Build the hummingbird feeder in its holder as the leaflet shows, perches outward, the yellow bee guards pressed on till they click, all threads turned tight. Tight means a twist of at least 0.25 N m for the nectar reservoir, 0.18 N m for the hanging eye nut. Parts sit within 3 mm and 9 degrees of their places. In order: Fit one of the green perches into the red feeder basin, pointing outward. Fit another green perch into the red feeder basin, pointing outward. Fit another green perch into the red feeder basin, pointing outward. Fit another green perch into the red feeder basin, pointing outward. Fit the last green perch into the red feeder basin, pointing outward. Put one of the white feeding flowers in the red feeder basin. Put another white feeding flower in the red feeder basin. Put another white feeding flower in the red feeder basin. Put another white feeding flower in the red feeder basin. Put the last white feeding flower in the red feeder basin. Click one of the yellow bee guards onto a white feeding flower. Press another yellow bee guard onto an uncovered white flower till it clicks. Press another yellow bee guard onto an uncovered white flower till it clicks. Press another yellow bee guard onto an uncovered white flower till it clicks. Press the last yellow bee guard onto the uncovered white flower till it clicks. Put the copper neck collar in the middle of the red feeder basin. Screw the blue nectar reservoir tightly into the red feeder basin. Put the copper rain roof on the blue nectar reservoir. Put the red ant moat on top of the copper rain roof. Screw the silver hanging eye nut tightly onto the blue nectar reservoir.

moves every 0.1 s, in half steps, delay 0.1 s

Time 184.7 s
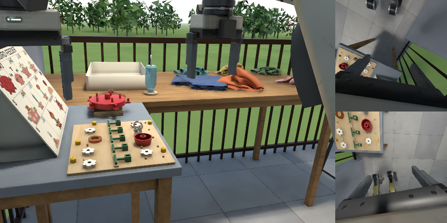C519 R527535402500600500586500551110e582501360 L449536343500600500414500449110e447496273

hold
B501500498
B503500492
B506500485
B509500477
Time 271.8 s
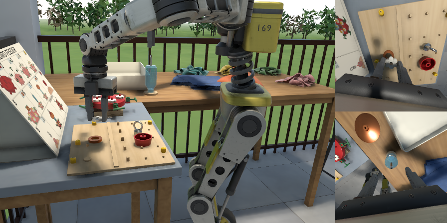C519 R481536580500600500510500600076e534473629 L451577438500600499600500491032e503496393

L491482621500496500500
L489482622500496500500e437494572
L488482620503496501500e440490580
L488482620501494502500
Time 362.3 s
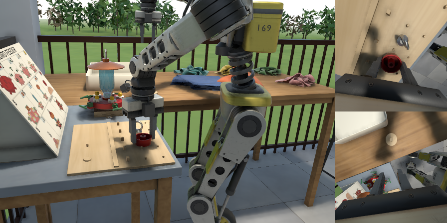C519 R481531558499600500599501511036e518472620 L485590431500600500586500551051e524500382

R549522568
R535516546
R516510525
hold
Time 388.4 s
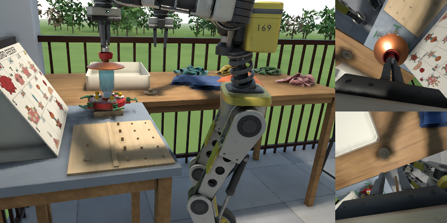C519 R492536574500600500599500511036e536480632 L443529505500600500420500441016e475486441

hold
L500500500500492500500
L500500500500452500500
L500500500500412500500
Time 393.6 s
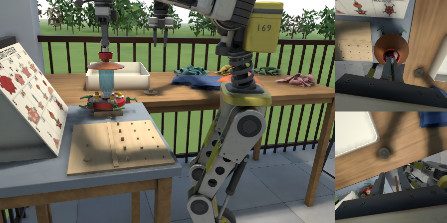C519 R492536574500600500599500511036e536480632 L444529505500600499501501600005e476480441

L498500501500612500500
L500500500502612499500
L500500500502612499500
L500500500502612499500
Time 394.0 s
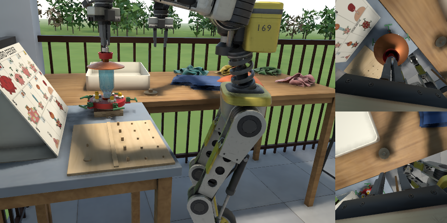C519 R492536574500600500599500511036e536480632 L443529505500600499575500566005e476481441

L501500502500612500500
L501500502500612500500
L500502500502614499500
L500502500502614499500
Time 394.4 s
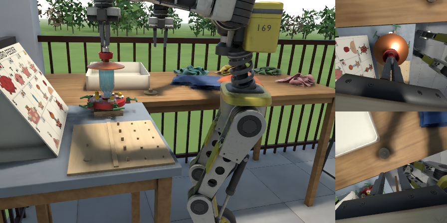C519 R492536574500600500599500511036e536480632 L443529505500600499599500489005e476483441

L500500500502612499500
L501500502500612500500
L501500502500612500500
L501500502500612500500
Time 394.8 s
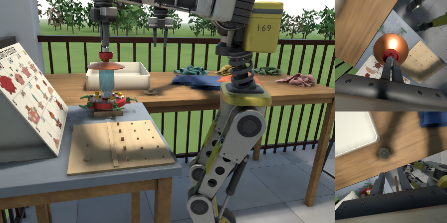C519 R492536574500600500599500511036e536480632 L443529505500600500558500418005e476485441

L500500500500612500500
L500500500500612500500
L500502500500612500500
L500502500500612500500
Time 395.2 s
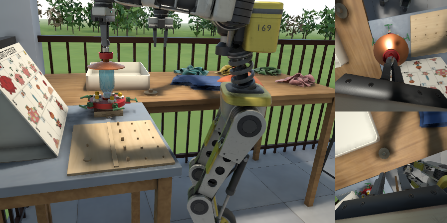C519 R492536574500600500599500511036e536480632 L443529505500600500478500402005e475486441

L500500500500604500500
L500500500500566500500
hold
L500500500500504500500
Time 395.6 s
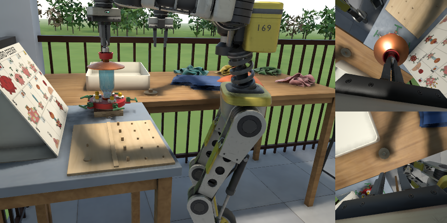C519 R492536574500600500599500511036e536480632 L443530505500600500421500439005e475487441

hold
hold
L502500499500500500540
hold
hold
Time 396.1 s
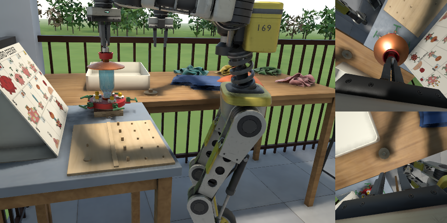C519 R492536574500600500599500511036e536480632 L443530505500600500420500441007e475487441

hold
L498500501500492500500
L498500501500452500500
L500500500500412500500e502490499
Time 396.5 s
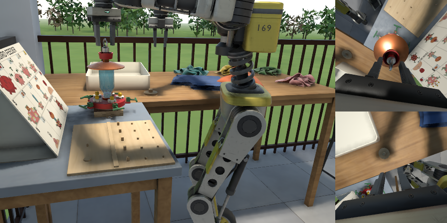C519 R492536574500600500599500511036e536480632 L443530505500600500421500439045e475487441

L500500500500392500500
L500500500500388500500
L500500500500388500500
L500500500500388500500
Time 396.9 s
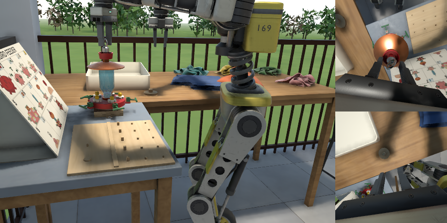C519 R492536574500600500599500511036e536480632 L443530505500600500483500402045e476485441

L500500500500388500500
L500500500500388500500
L500500500500388500500
L500500500500388500500
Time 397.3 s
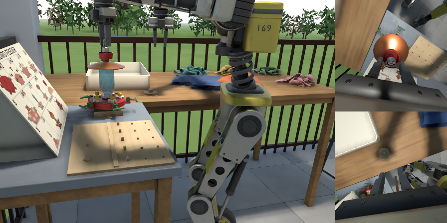C519 R492536574500600500599500511036e536480632 L443530505500600499561499421045e476485441

L500500500500388500500
L500500500501388502500e502488496
L500500500501388502500
L500500500500388500500
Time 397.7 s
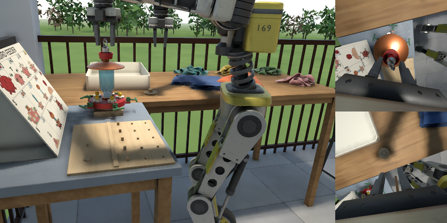C519 R492536574500600500599500511036e536480632 L443530505500600500600500493045e476483441

L500500500500390500500
L500498500500390500500
L500500500500388500500
L500500500500388500500
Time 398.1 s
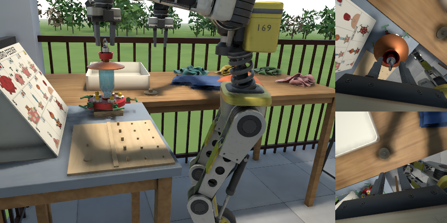C519 R492536574500600500599500511036e536480632 L443530505500600500573500569045e476482441

L500500500500388500500
L500500500500388500500
L500500500500388500500e503488501
L500500500500388500500
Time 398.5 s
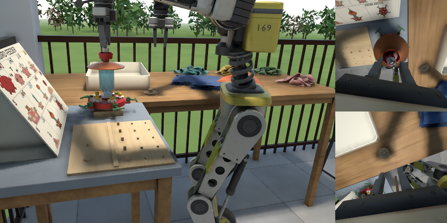C519 R492536574500600500599500511036e536480632 L443530505500600500497500600045e476480441

L500500500500388500500
L500500500500388500500
L500500500500388500500
L500500500500388500500
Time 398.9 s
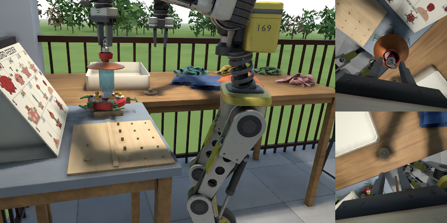C519 R492536574500600500599500511036e536480632 L443530505500600500424500565045e477478441

L500500500500388500500
L501500502500396500500e504484502
L500500500500434500500
hold
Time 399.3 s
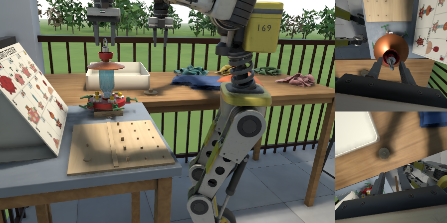C519 R492536574500600500599500511036e536480632 L443530505500600500401500489045e478476442

hold
L500500500
L500500500500500500460
L500500500500500500460
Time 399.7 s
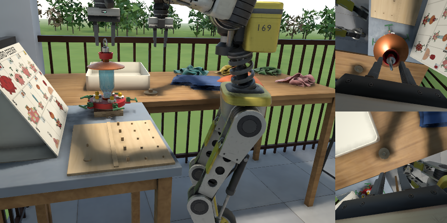C519 R492536574500600500599500511036e536480632 L443530505500600500402500478045e478475442

L500500500500500500468
hold
L500500500500526500500
L500500500500570500500
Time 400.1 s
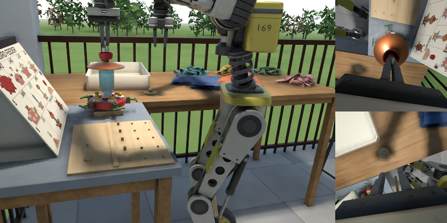C519 R492536574500600500599500511036e536480632 L443530505500600500402500478006e478475442

L500500500500600500500
L500500500500610500500
L500500500500612500500
L500500500500612500500
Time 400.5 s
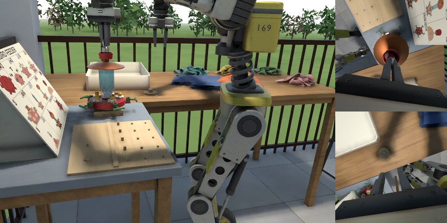C519 R492536574500600500599500511036e536480632 L443530505500600500409500542006e477477441

L500500500500612500500
L500500500500612500500
L500500500500612500500
L500500500500612500500
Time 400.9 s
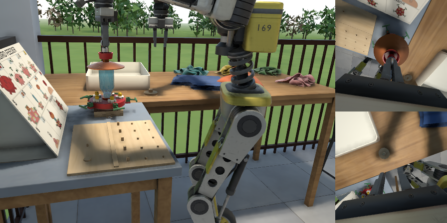C519 R492536574500600500599500511036e536480632 L443530505500600500470500595006e477480441

L500500500500612500500
L500500500500612500500
L500500500500612500500
L500500500500612500500
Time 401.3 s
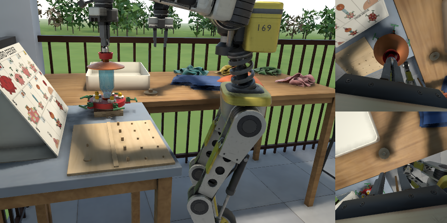C519 R492536574500600500599500511036e536480632 L443530505500600500551500586006e476482441

L500500500500612500500
L500500500500612500500
L500500500500612500500
L501500502500612500500e500502500
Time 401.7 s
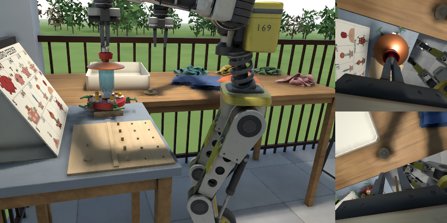C519 R492536574500600500599500511036e536480632 L443530505500600500598500520006e476484441

L501500502500612500500
L500500500500614500500
L500500500500614500500
L500500500500612500500
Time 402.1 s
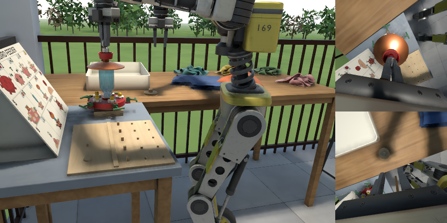C519 R492536574500600500599500511036e536480632 L443530505500600500580500440006e476484441

L500500500500612500500
L500500500500612500500
L500500500500612500500
L500500500500612500500
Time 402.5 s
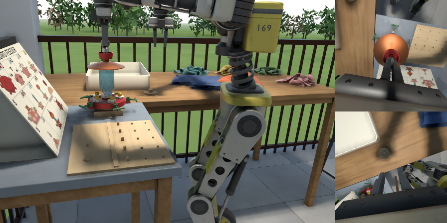C519 R492536574500600500599500511036e536480632 L443530505500600500509500400006e475486441

L500500500500612500500
L500500500500612500500
L500500500500586500500
L500500500500542500500
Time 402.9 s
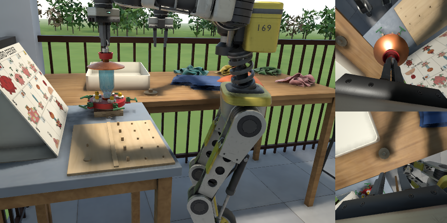C519 R492536574500600500599500511036e536480632 L443530505500600500432500426006e475487441

hold
hold
L500500500500500500539
hold
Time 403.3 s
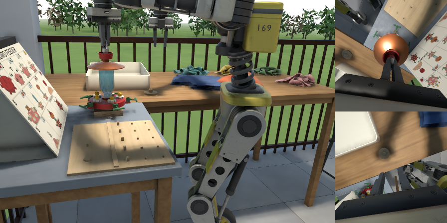C519 R492536574500600500599500511036e536480632 L443530505500600500420500440006e475487441

hold
hold
L500500500500492500500
L500500500500456500500
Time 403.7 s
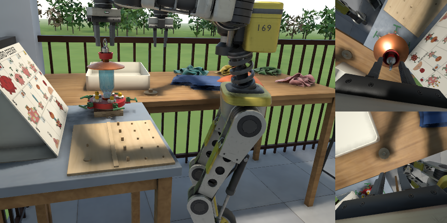C519 R492536574500600500599500511036e536480632 L443530505500600500420500440045e475487441

L500500500500418500500e502490499
L500500500500400500500
L500500500500398500500
L502500499500396500500
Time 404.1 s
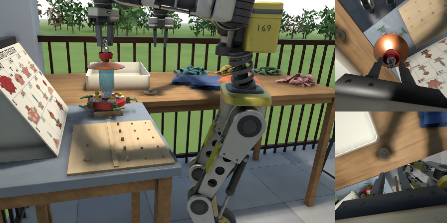C519 R492536574500600500599500511036e536480632 L443530505500600500459500409045e475486441

L500500500500396500500
L500500500500396500500
L500500500500396500500
L500500500500396500500
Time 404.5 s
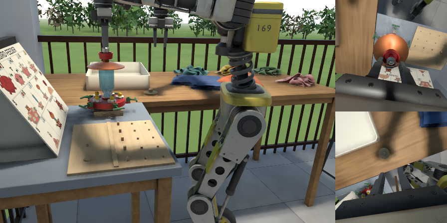C519 R492536574500600500599500511036e536480632 L443530505500600500535500406045e476485441

L500500500500396500500
L500500500500396500500
L500500500500396500500
L500500500500396500500
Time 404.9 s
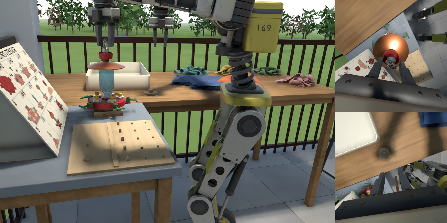C519 R492536574500600500599500511036e536480632 L443530505500600500591500458045e476484441

L500500500500404500500
L500500500500440500500
L500500500500478500500
hold
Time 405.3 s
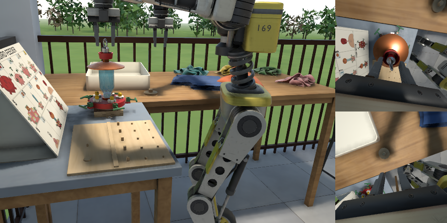C519 R492536574500600500599500511036e536480632 L443530505500600500598500520045e476484441

hold
L500500500500500500460
L500500500500500500460
L500500500500500500460
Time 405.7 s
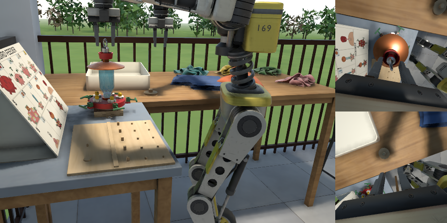C519 R492536574500600500599500511036e536480632 L443530505500600500597500522043e476484441

L500500500500502500486
hold
L500500500500500500500
hold
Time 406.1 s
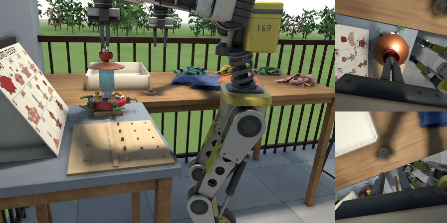C519 R492536574500600500599500511036e536480632 L443530505500600500598500522006e476484441

hold
L500500500500538500504e502492499
L500500500500578500500
L500500500500592500500
L500500500500594500500
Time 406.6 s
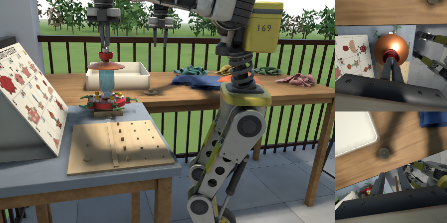C519 R492536574500600500599500511036e536480632 L443530505500600500600500494006e476483441

L500500500500594500500
L500500500500594500500
L500500500500596500504
L500502500500590500504
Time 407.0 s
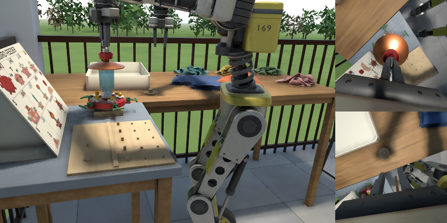C519 R492536574500600500599500511036e536480632 L443530505500600500574500432008e476484441

L500502500500558500504
L500502500500524500504
L500500500500508500504
hold
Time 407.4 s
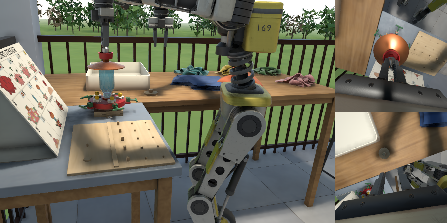C519 R492536574500600500599500511036e536480632 L443530505500600500540500408013e476485441

hold
hold
L500500500500504500517
hold
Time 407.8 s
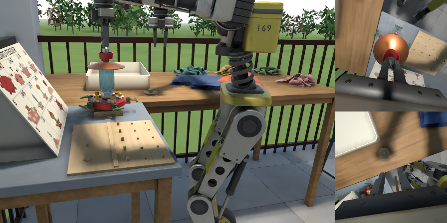C519 R492536574500600500599500511036e536480632 L443530505500600500539500408027e476485441

hold
L500500500500500500500
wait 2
L502478499
L504452495
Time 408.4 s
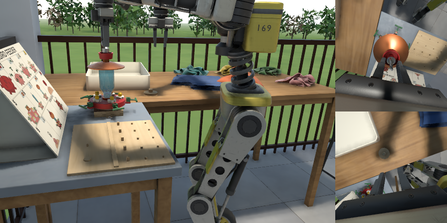C519 R492536574500600500599500511036e536480632 L443530505500600500538500407030e476485441

L516428480
L530422459500500500540e516454463
L549442432500500500540e531450427
L563472413500500500536e541466402
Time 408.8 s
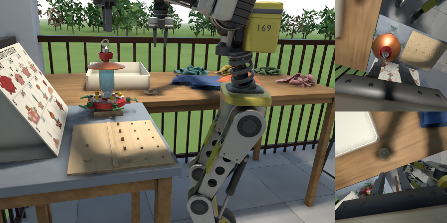C519 R492536574500600500599500511036e536480632 L448515499499600500538500407059e478478437

L570498403e545494394
L572510402e549510396
L570514403
L570514403
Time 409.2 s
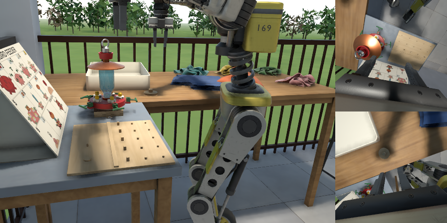C519 R492536574500600500599500511036e536480632 L463514478499600500538501407080e487475415

L568514407
L562512416
L548510435
L534508456
